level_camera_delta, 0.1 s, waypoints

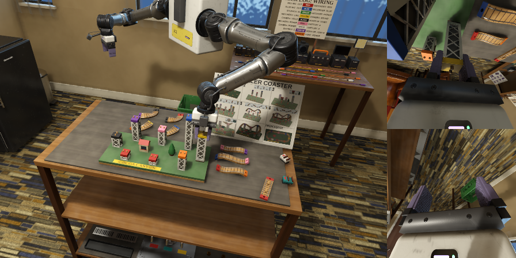R -474 574 1552, 0 100 0, -56 0 83, 94. L 75 621 825, -4 98 -19, 98 0 -18, 35. Base. Camera 782, 4 58 81, 100 -6 0

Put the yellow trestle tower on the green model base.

R500500500 L500503499500502500465 B500500500
